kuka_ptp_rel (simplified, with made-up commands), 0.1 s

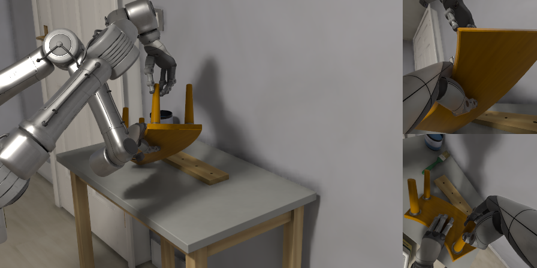R joints 126 26 -93 66 113 -94 48, 649 28 307, -38 -29 -88, 90 10 -42, 13, tips 16 37 134, 25 67 136, 6 67 136, -11 60 132. L joints 127 12 -123 103 -125 103 -12, 649 37 134, 82 19 -54, -38 -53 -76, 11, tips 16 -36 134, 33 -63 135, 6 -64 134, -11 -65 131. Torso joints 505. Base. Camera -197 -1369 745, 55 76 -34, 81 -59 -2

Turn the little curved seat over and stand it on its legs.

R: GRIP(14.5)
R: SET_thumb({thumb_x 0.5, thumb_y -2.1, thumb_z 0.5})
R: SET_index({index_x 0.0, index_y 1.5, index_z 0.5})
R: SET_middle({middle_x 0.0, middle_y 1.0, middle_z 0.6})
L: GRIP(0.0)
